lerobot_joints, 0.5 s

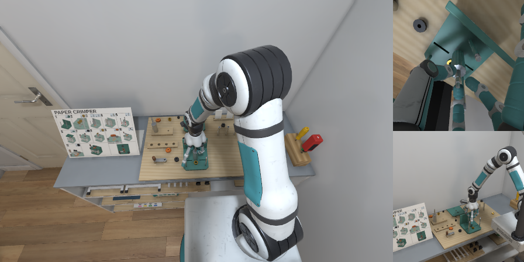R joints -23 28 122 -1 30 129, 460 168 142, -1 -1 -100, -27 -96 1, 22, tips 0 -19 146, 110 -35 131, 11 15 146, -11 16 147, -111 -36 130. Torso joints 768. Base. Camera 16 185 905, 59 -3 -81, -5 -100 0
{"j1.pos": -22.9, "j2.pos": 28.3, "j3.pos": 122.4, "j4.pos": -0.5, "j5.pos": 29.7, "j6.pos": 129.0, "grip.pos": 14, "thumb_x.pos": 0.0, "thumb_y.pos": -18.8, "thumb_z.pos": 146.5, "index_x.pos": 109.8, "index_y.pos": -35.5, "index_z.pos": 131.4, "middle_x.pos": 11.5, "middle_y.pos": 15.4, "middle_z.pos": 146.3, "ring_x.pos": -11.3, "ring_y.pos": 15.9, "ring_z.pos": 146.9, "little_x.pos": -111.2, "little_y.pos": -35.9, "little_z.pos": 130.3, "t1.pos": 767.8, "forward.pos": 0.0, "left.pos": 0.0, "turn_left.pos": 0.0}

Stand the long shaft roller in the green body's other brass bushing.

{"j1.pos": -26.6, "j2.pos": 27.0, "j3.pos": 110.8, "j4.pos": -0.5, "j5.pos": 42.5, "j6.pos": 127.3, "grip.pos": 14, "thumb_x.pos": 0.0, "thumb_y.pos": -18.7, "thumb_z.pos": 146.5, "index_x.pos": 112.6, "index_y.pos": -36.5, "index_z.pos": 129.2, "middle_x.pos": 12.2, "middle_y.pos": 15.5, "middle_z.pos": 146.9, "ring_x.pos": -11.8, "ring_y.pos": 15.4, "ring_z.pos": 146.7, "little_x.pos": -112.3, "little_y.pos": -36.2, "little_z.pos": 129.3, "t1.pos": 767.8, "forward.pos": 0.1, "left.pos": 0.0, "turn_left.pos": 0.0}
